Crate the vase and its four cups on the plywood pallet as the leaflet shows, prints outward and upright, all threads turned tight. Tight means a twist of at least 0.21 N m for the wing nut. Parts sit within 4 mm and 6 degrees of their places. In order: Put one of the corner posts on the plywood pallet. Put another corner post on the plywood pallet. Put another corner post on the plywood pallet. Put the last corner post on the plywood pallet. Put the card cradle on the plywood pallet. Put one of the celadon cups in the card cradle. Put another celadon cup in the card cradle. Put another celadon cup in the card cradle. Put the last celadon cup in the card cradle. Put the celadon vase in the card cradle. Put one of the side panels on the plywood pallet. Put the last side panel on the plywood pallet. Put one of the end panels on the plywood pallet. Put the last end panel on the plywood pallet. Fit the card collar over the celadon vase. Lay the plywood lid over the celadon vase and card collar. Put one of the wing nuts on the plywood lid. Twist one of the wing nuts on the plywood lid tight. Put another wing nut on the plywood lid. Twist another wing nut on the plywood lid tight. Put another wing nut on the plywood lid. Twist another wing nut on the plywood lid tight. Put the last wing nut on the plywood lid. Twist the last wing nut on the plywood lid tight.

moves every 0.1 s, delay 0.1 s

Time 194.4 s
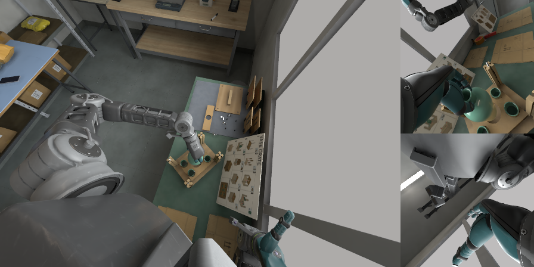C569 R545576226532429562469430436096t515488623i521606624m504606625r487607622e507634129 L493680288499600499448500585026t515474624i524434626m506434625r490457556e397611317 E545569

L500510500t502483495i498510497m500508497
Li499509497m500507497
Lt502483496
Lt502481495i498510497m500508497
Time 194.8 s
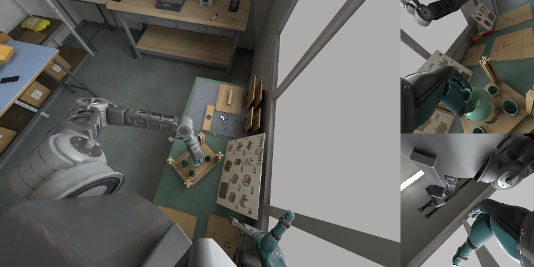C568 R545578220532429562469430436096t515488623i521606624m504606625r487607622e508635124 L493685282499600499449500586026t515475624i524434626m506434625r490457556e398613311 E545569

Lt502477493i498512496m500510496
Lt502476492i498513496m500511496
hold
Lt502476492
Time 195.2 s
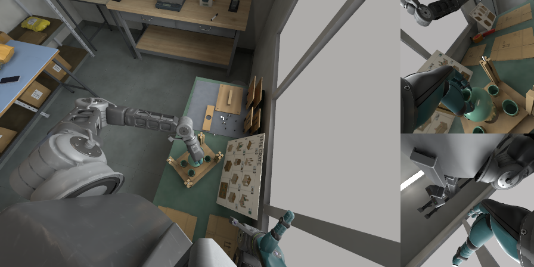C568 R545578220532429562469430436096t515488623i521606624m504606625r487607622e508635124 L493685282499600499449500586025t515474624i524434625m506434625r490457556e398613311 E545569

hold
hold
L500500501500500499500t502478493i498512496m500510496
L500501502501500499500
L500502502t502479494
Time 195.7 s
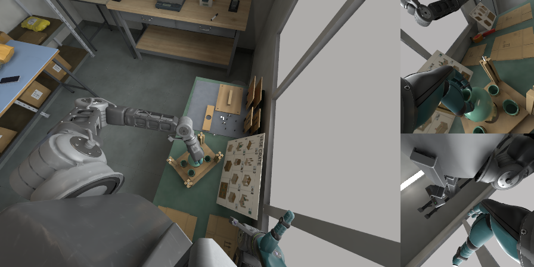C568 R545578220532429562469430436096t515488623i521606624m504606625r487607622e508635124 L493685282500600500449500586026t515474624i524434625m507434625r490457556e398613311 E545569

L500503501
L500509500e502501500
L500515500t502480494i498511497m499509496
L500517500t503479494
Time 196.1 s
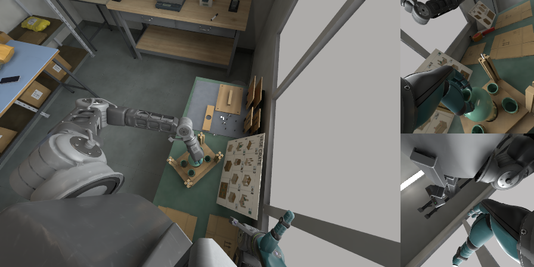C568 R545578220532429562469430436096t515488623i521606624m504606625r487607622e508635124 L493689283500600500449500586026t515475624i524435625m507434625r490457556e399614311 E545569

L500514499
L500510500t503478494
L500506500t502478493i497512496m500510496
L500503500
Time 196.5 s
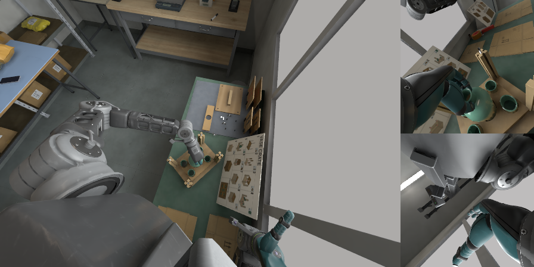C568 R545578221532429562469430436096t515488623i521606624m504606625r487607622e508635124 L493694282500600500449500586025t515474624i524434625m506434625r490457556e400616310 E545569

hold
Lt502476492i498514496m500511496
Lt502473491m500512496
Li498515496
hold
Lt502474491
Lt502476493i498513496m499511496
Lt501478493i498512496m499510496
Lt501479494m500509497
L500502501t501485496i499508498m500506498
Lt500495499i500503499m500502499
Lt500501500i500499500m500499500
L500502500t500503500i500497500m500497500
Lt500505500i499495500m500495500
Lt500509500i499490500m500490500r500502504
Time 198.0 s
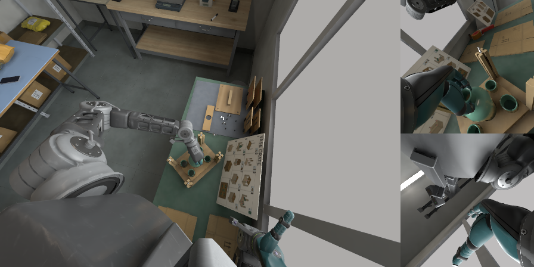C568 R545578220532429562469430436096t515488623i521606624m504606625r487607622e508635124 L493694282500600500449500586030t515477624i524432626m506432625r490457556e400616310 E545569

Lt500506500i500492500m500493500r500501505
Lt500502500i500496500r500501505
L500499500r500501506
L500494500
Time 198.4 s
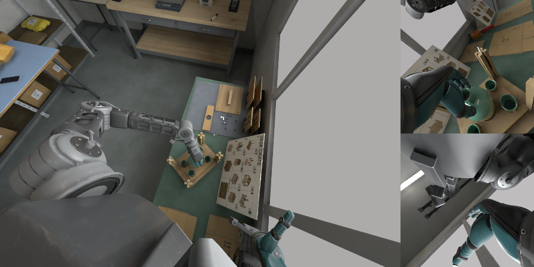C568 R545578220532429562469430436096t515488623i521606624m504606625r487607622e508635124 L493695282500600500449500586045t515483624i523423626m506424625r490459561e400616309 E545569

L500487500
L500478500r500500501
L499473500r500500501
L499476501
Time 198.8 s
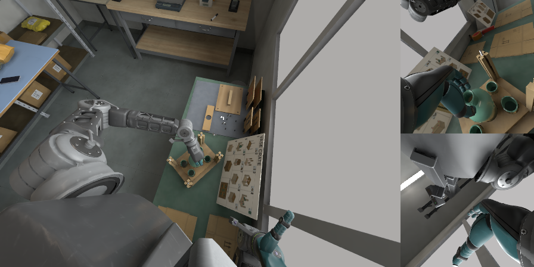C568 R545578220532429562469430436096t515488623i521606624m504606625r487607622e508635124 L493688282500600500449500586044t515483624i523423626m506424625r490460565e398613311 E545569

L500484500
L501492500
hold
hold
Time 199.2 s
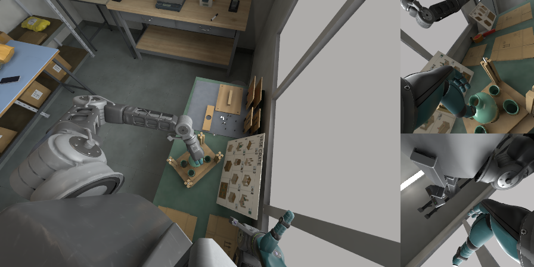C568 R545578220532429562469430436096t515488623i521606624m504606625r487607622e508635124 L493682282500600500449500586044t515483624i523423626m506424625r490460566e398611312 E545569

hold
B503502497
B510506487
B521512472
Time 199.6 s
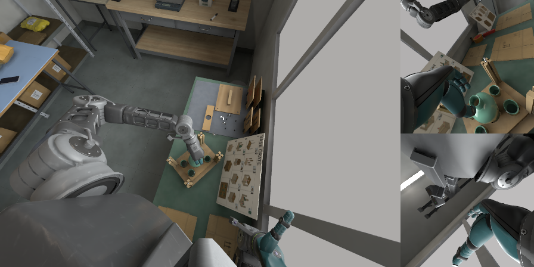C569 R546578221533429562468430436096t515488623i521606624m504606625r487607622e507635125 L494682283500600500449500586044t515483624i523423626m506424625r490460566e399611315 E545569

B532519457
B541526444
B547533435
B551538428
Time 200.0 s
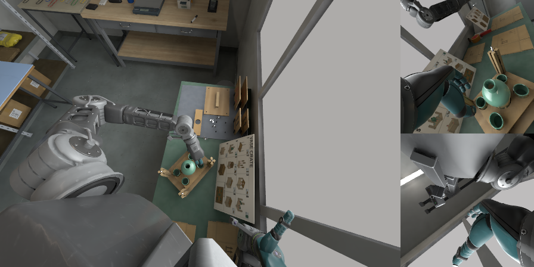C570 R550576227534429561467430437096t515488623i521606624m504606625r487607622e510633132 L500680291500600500451500587044t515483624i523423626m506424625r490460566e405609323 E545569

B552543424
B549546423
B544546426
L499500499 B538544432
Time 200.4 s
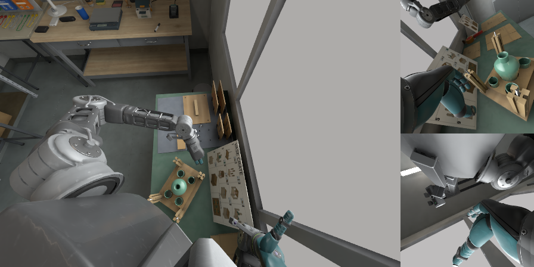C569 R547578228535429561466430437096t515488623i521606624m504606625r487607622e505635133 L497683293500600500452500588044t515483624i523423626m506424625r490460566e404612326 E545569

B531540441
B523533453
B515523467
B508513481
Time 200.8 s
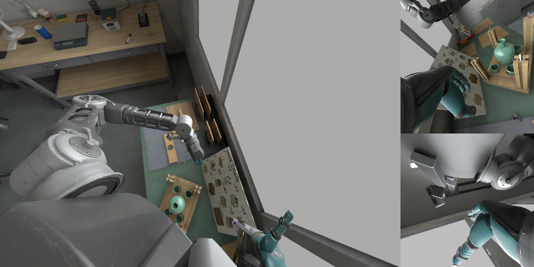C568 R546576227533428562468430436096t515488623i521606624m504606625r487607622e508633130 L494680289500600500449500586044t515483624i523423626m506424625r490460566e399610319 E545569

hold
hold
hold
hold
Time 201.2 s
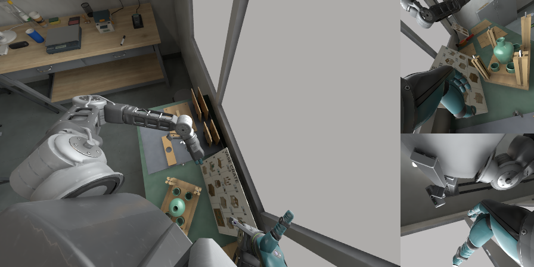C569 R547582223532429562469430436096t515488623i521606624m504606625r487607622e510639126 L494686284500600500448500585044t515483624i523423626m506424625r490460566e399615314 E545569

hold
hold
hold
L500499510500496500500t500489500i500511500m500511500
L500499522500492500500t501490499i500506499m500505499r500500499
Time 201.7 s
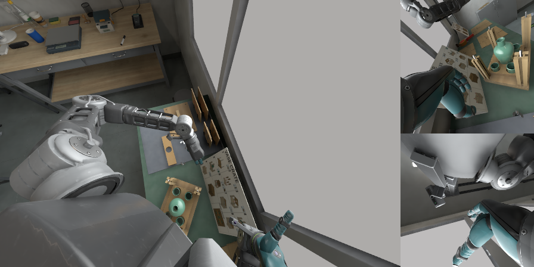C569 R547582223532429562469430436096t515488623i521606624m504606625r487607622e510639126 L494686285500600500448500585044t515482624i523424626m506424625r490460566e398614314 E545569

L499499538500486500500t500497500i500504500m500503500r499500500
L500499550500481500500t500498500i500504500m500504500r500500501
L500498558500477500500m500504501r500500501
L500498560500477500500t500497500m500504500
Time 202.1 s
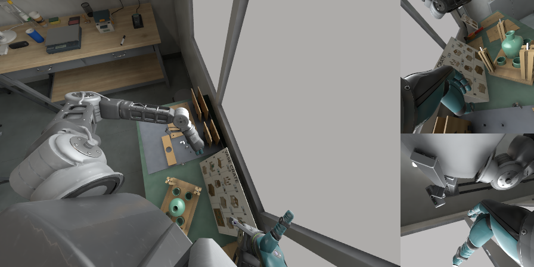C569 R547582223532429562469430436096t515488623i521606624m504606625r487607622e510639126 L494686302500600500430500571028t515475624i523432626m506432625r490460566e395609316 E545569

L500498560500477500500t500491498i500505498m500504498r500500499
L500499560501477500500t502477492i499512496m500511495r500500497
L500499560501477500500t500497500i500502500m500502500r500500499
L499500560500477500500t501493498i499504499m500504499r500500498
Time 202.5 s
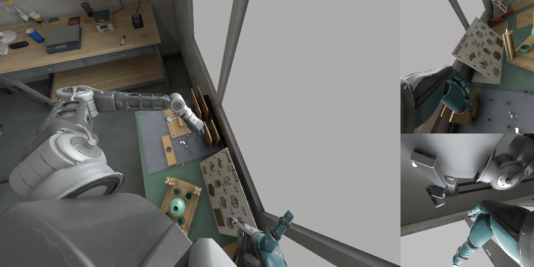C569 R547582223532429562469430436096t515488623i521606624m504606625r487607622e510639126 L494685323500600500412500548010t516464622i523439624m506438623r490460565e394606316 E545569

L500500560500477500500t499513504i501493502m500494503r500500502
L500501559500477500500t499510503
L500501559501477500500
L499502560501477500500
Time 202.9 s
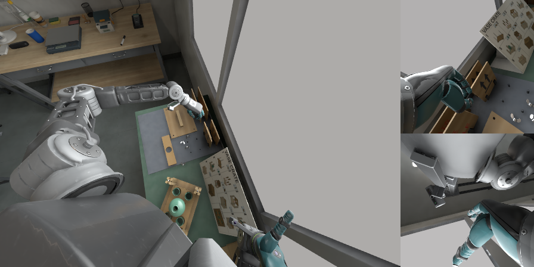C569 R547582223532429562469430436096t515488623i521606624m504606625r487607622e510639126 L494685351500600499401500513019t515470624i524436625m506436625r490460566e397608318 E545569

L500504560501477500500
L500506559501477500500
L500508553501479500500
L499511545501483500500
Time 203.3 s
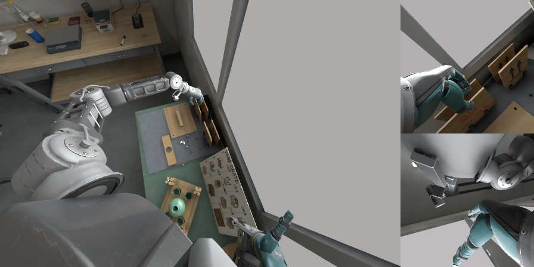C569 R547582223532429562469430436096t515488623i521606624m504606625r487607622e510639126 L493687376500600499402500481022t515472625i524435625m506435625r490460566e405612319 E545569

L500513529501489500500
L500513514501494500500
L500509504
hold
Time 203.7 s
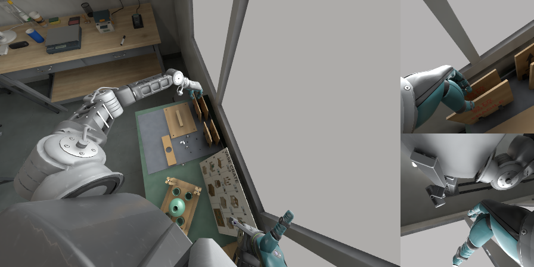C569 R547582223532429562469430436096t515488623i521606624m504606625r487607622e510639126 L493692386500600500406500467022t515472625i524435625m506435625r490460566e410616320 E545569

hold
hold
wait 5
L500500499
hold
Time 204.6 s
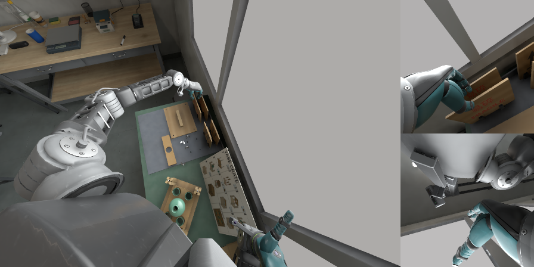C569 R547582223532429562469430436096t515488623i521606624m504606625r487607622e510639126 L493692386500600500406500467022t515472625i524435625m506435625r490460566e410616320 E545569

hold
hold
L500508499
L501516498
L502522496
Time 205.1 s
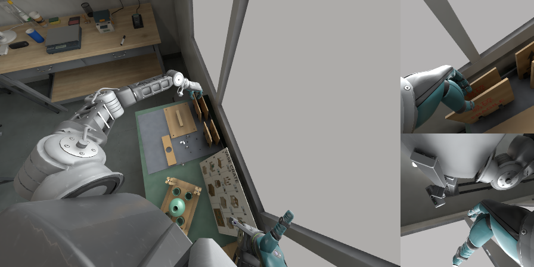C569 R547582223532429562469430436096t515488623i521606624m504606625r487607622e510639126 L493694386500600500406500467022t515472625i524435625m506435625r490460566e411617319 E545569

L501521498
L500519499
L500515500
L500508500
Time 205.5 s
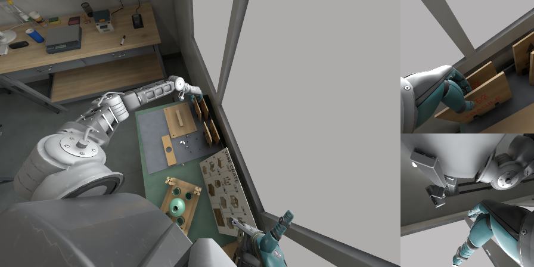C569 R547582223532429562469430436096t515488623i521606624m504606625r487607622e510639126 L494703385500600500406500467022t515472625i524435625m506435625r490460566e415621318 E545569

hold
L500500501
Lt500494500i500504500m500505500
hold
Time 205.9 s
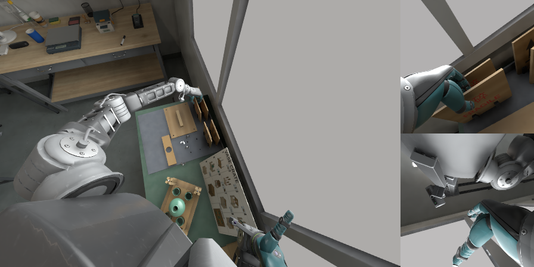C569 R547582223532429562469430436096t515488623i521606624m504606625r487607622e510639126 L494704385500600500406500467022t515472625i524435625m506435625r490460566e415621318 E545569

Lt500494500i500504500m500505500
Lt500495500i500504500m500505500
Lt500495500i500504500m500505500
Lt500495500i500505500m500505500
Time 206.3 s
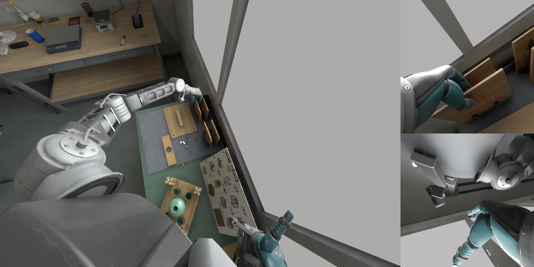C569 R547582223532429562469430436096t515488623i521606624m504606625r487607622e510639126 L494704385500600500406500467008t515464625i524441625m506442626r490460566e415621318 E545569

Lt500495500i500505500m500505500
Lt500500499i500505500m500500499
Lt500496499i499501500m500502499
Lt501488496i499503498m500505497r500500498
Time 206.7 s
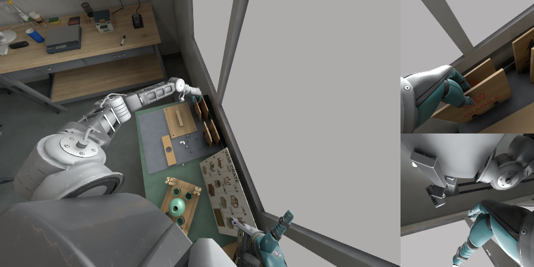C569 R547582223532429562469430436096t515488623i521606624m504606625r487607622e510639126 L494704385500600500406500467004t515463625i524445626m506444626r490460566e415621318 E545569

Lt502481493i498505497m500508496r500500497
Lt502478491i498509496m499510495r500500497
Lt502480492r500500497
Lr500500497
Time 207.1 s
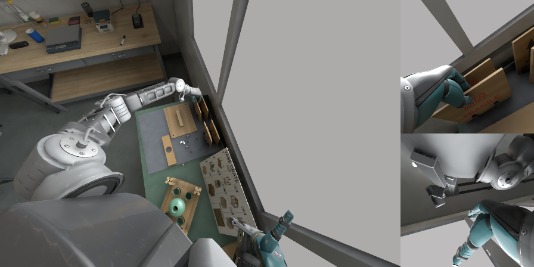C569 R547582223532429562469430436096t515488623i521606624m504606625r487607622e510639126 L494704385500600500406500467001t515460624i524444625m506445625r490460563e415621318 E545569

Lr500500497
Lr500500497
hold
L500495500r500499497
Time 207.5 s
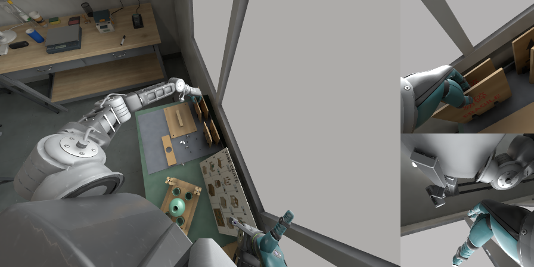C569 R547582223532429562469430436096t515488623i521606624m504606625r487607622e510639126 L494704385500600500406500467001t515460624i524445625m506445625r490460559e415621318 E545569

L500487500e493491505
L500475500
L500463501r500499499
L500462500
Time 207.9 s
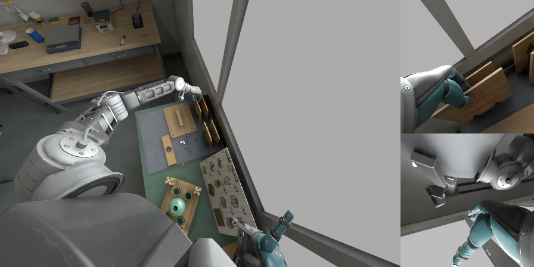C569 R547582223532429562469430436096t515488623i521606624m504606625r487607622e510639126 L494697385500600501406500467001t515460624i524445625m506445625r490459557e411616320 E545569

L500470500499501500500
L500483500t502481493r500499499
L500493500
hold
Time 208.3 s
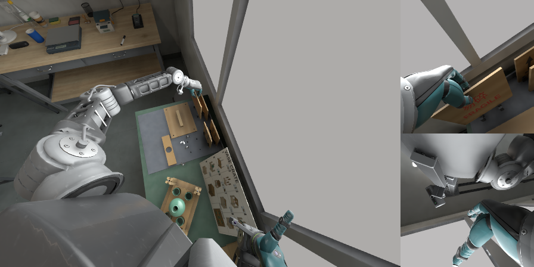C569 R547582223532429562469430436096t515488623i521606624m504606625r487607622e510639126 L494687385500600500405500468001t515460624i524445625m506445625r490457556e408612321 E545569

hold
hold
B499498502
B496492507
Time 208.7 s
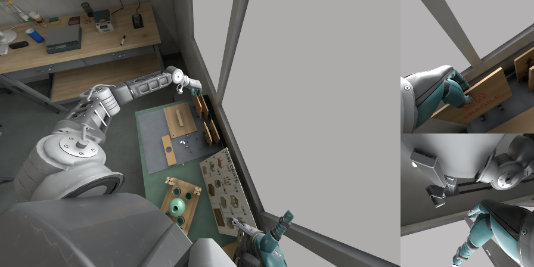C569 R547582223532429562469430436096t515488623i521606624m504606625r487607622e510639126 L494686385500600500405500468001t515460625i524445625m506445625r490457556e408612320 E545569

B491483515
B486474523
B480467530
B475460536
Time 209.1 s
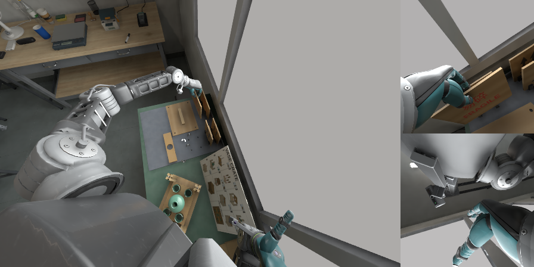C569 R546577222530428563471430435096t515488623i521606624m504606625r487607622e513634122 L489681382500600500406500465001t515460625i524445625m506445625r490457556e404607313 E545569

L499500499 B471454542
B466449547
B461446551
B457444554
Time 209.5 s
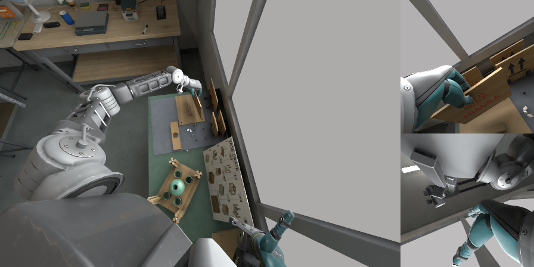C569 R547576224529428563471430434096t515488623i521606624m504606625r487607622e513634126 L488681384500600500407500464001t515460625i524445625m506445625r490457556e404607316 E545569

B454445555
B452447555
B451450554
B450454553
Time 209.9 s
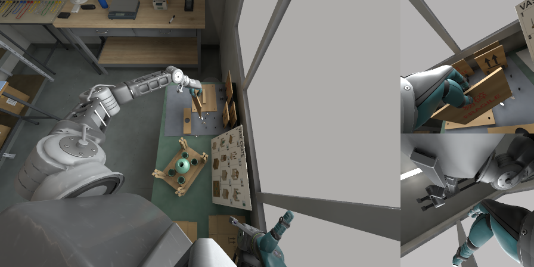C569 R548579217530428563471430434096t515488623i521606624m504606625r487607622e516636117 L489684377500600500407500464001t515460625i524445625m506445625r490457556e403610305 E545569

B452459549
B456464545
B460470539
B466476533
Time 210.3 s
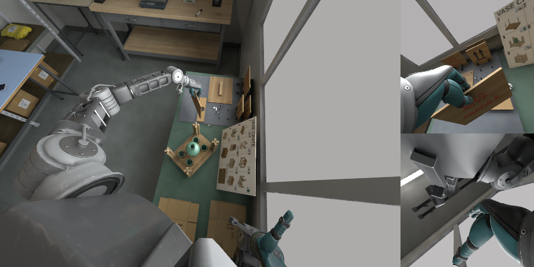C569 R544578221530429563471430435096t515488623i521606624m504606625r487607622e509635121 L487682381500600500406500465001t515460625i524445625m506445625r490457556e400608312 E545569

B473482526
B481488518
B489493510
hold
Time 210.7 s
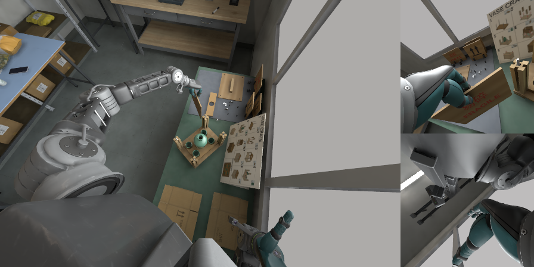C568 R549578227531429563470430435096t515488623i521606624m504606625r487607622e513635130 L495683388500600500406500467001t515460625i524445625m506445625r490457556e409609323 E545569

hold
hold
hold
hold
